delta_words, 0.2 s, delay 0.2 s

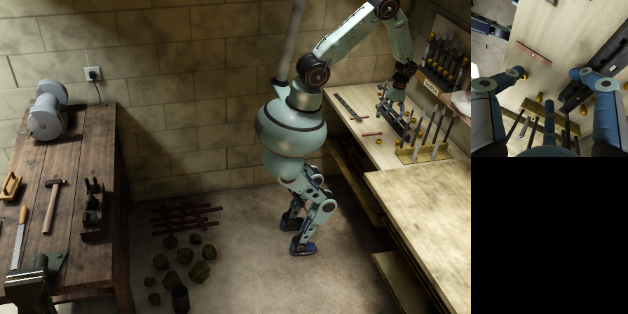R 742 1159 1795, -13 99 -8, 97 14 19, 76, tips 0 -52 147, 38 22 147, -37 21 147. Base. Camera 1963, 0 62 79, 100 0 0

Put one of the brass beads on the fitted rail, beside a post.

R left 34 down 30 near 64 tipnear 1 tipright 1 close 29t500517500i489494500m510495500
